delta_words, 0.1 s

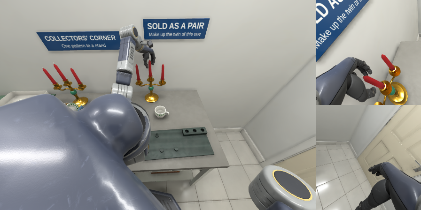R 494 471 -151, 0 100 0, 82 0 57, 96, tips 15 -12 123, 21 106 124, 4 106 125, -13 107 122, -28 104 102. L -56 361 721, 3 100 2, -55 4 -83, 37, tips 15 -21 124, 24 -72 125, 6 -72 125, -10 -40 65, -21 -39 60. Base. Head 55 46. Camera 663, 0 72 69, 100 0 0

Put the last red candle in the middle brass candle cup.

R right 0 tipaway 0 L left 1 up 15 open 1t500500500i500500500m500500500r500500501l500500500
